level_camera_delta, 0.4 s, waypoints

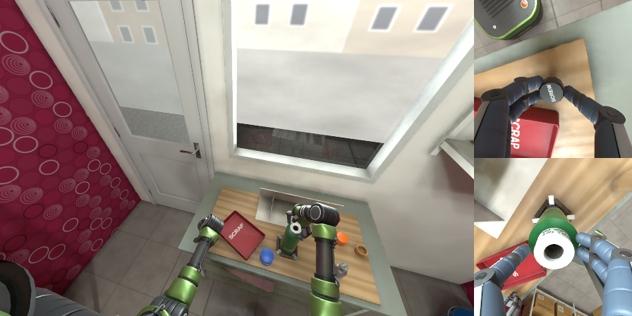R 274 774 379, 0 100 0, 49 0 -87, 63, tips 0 -41 145, 12 39 147, -12 39 147. L -152 951 406, 4 100 -4, -78 6 63, 26, tips 0 22 145, 12 -21 146, -12 -22 146. Base. Camera 1002, 0 66 75, 100 0 0

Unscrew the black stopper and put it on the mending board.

R500500500t500500500i500500500 L500513500500500500485t500492498i500505498m500508497 B500500500
